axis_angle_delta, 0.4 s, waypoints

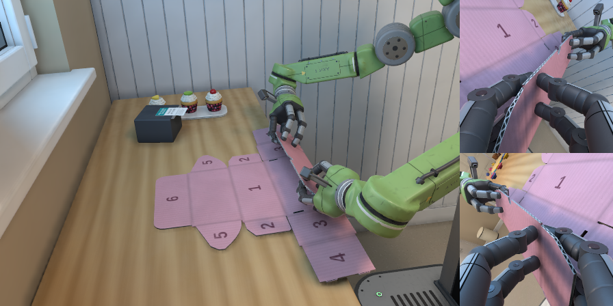R 455 -117 858, 18 91 -38, 58 -41 -71, 0, tips 18 -4 146, 18 9 147, -18 11 147, -18 -3 144. L 456 100 859, 16 -91 -39, -58 -40 71, 0, tips 19 6 145, 18 -7 147, -18 -9 148, -18 5 146. Base. Camera 685 813 1326, -8 -88 -46, -99 12 -6

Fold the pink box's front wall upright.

right position: 0.5 -0.1 1.7; rotation: -0.02 1.00 0.01 27.6; thumb: 0.0 1.8 -1.0; index: 0.0 -2.6 -1.5; middle: 0.0 -2.9 -1.8; ring: 0.0 1.5 -0.8
left position: 0.6 0.2 1.6; rotation: 0.05 1.00 0.00 27.1; thumb: 0.0 -1.4 -0.7; index: 0.0 2.6 -1.5; middle: 0.0 2.9 -1.8; ring: 0.0 -2.1 -1.2
base: 0.0 0.0 0.0
